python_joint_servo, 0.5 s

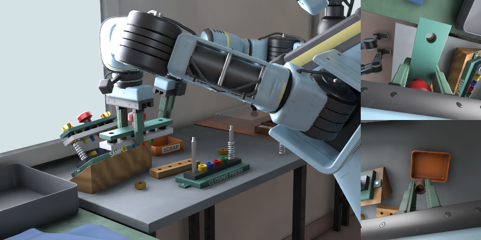R joints 124 22 -87 63 -98 83 -138, 697 -166 125, 24 2 -97, -1 -100 -2, 18. L joints 152 40 -116 98 112 -81 130, 532 222 171, -1 -1 -100, 98 -20 0, 40. Torso joints 338. Base. Camera -260 1271 518, 52 -82 -23, -85 -53 -2
right.servo_j([2.168, 0.383, -1.526, 1.099, -1.712, 1.444, -2.412])
right.gripper.move(0.018)
left.servo_j([2.645, 0.695, -2.030, 1.704, 1.962, -1.415, 2.262])
left.gripper.move(0.040)
torso.move(0.338)
base.move(0.000, 0.000, 0.000)

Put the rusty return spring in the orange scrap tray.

right.servo_j([2.106, 0.343, -1.535, 0.917, -1.729, 1.361, -2.547])
right.gripper.move(0.000)
left.servo_j([2.648, 0.697, -2.027, 1.704, 1.967, -1.417, 2.260])
left.gripper.move(0.030)
